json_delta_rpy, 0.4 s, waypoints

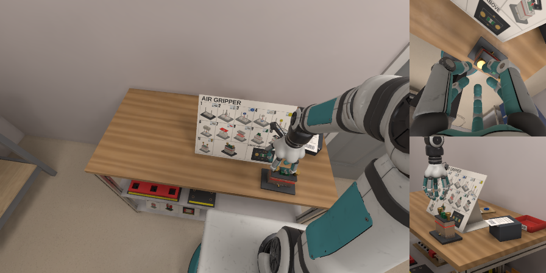R 403 -28 189, 0 0 -100, -35 -94 0, 41, tips 0 -31 147, 26 -8 146, 16 22 146, -16 22 146, -26 -8 146. Base. Camera 12 199 867, 56 9 -82, 16 -99 0

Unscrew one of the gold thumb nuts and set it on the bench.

{"arm": {"position": {"x": 6.2, "y": -4.2, "z": -15.9}, "rotation": {"roll": 0.2, "pitch": -0.2, "yaw": -36.6}, "grip": 0.21, "thumb": {"thumb_x": 0.0, "thumb_y": 3.3, "thumb_z": -0.3}, "index": {"index_x": -5.4, "index_y": 1.4, "index_z": -1.3}, "middle": {"middle_x": -3.6, "middle_y": -5.1, "middle_z": -1.3}, "ring": {"ring_x": 3.6, "ring_y": -5.1, "ring_z": -1.3}, "little": {"little_x": 5.4, "little_y": 1.3, "little_z": -1.3}}, "base": {"forward": 0.0, "left": 0.1, "turn_left": 0.0}}
